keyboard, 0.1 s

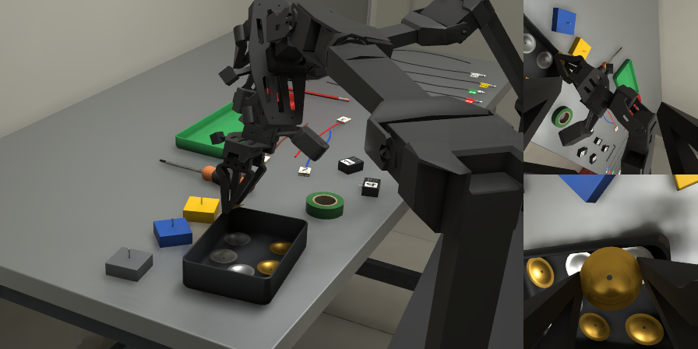R -22 594 1153, -22 95 -24, 25 29 92, 38. L -8 365 1014, -33 62 71, -13 -78 61, 66. Camera 660, 1 43 90, 100 -3 0

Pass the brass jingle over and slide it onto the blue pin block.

R> a9 r8 w1 i5 q5 j5 x10
